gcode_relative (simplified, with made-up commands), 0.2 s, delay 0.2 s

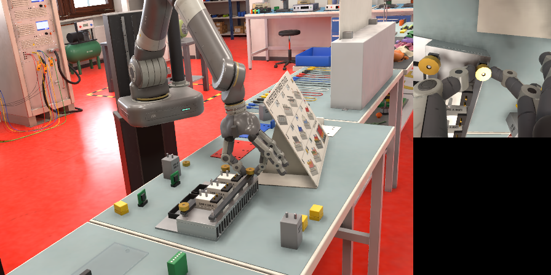R 593 112 77, 10 12 -99, 63 76 16, 19, tips 0 -21 174, 30 98 175, 0 21 177, -30 99 175. Base. Camera 1642 -448 606, -87 36 -34, 41 91 -8

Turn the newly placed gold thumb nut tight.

G91 G1 X-0.1 Y0.1 Z0.4 A0.1 B-0.4 C-11.8 S3.8
M100 (ring) 0.0 -1.5 0.6
